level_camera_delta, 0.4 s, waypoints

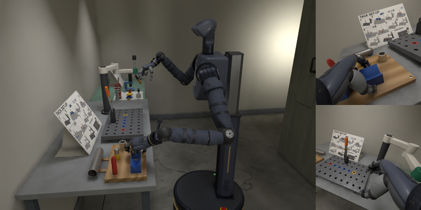R -104 409 1739, -9 87 -48, -99 -14 -8, 62, tips 15 8 124, 24 85 125, 6 85 125, -10 40 66, -21 39 60. L -133 641 1061, -26 88 40, 96 26 7, 63, tips 15 -8 124, 23 -86 125, 6 -85 125, -10 -40 66, -22 -39 59. Base. Camera 1495, -1 34 94, 100 3 0

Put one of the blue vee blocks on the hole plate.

R502500500500500500501t500499500i500500500m500500500r500500501l500500499 L500504502501500500501t500500500i500499500m500499501r501500500l501501500 B500500500
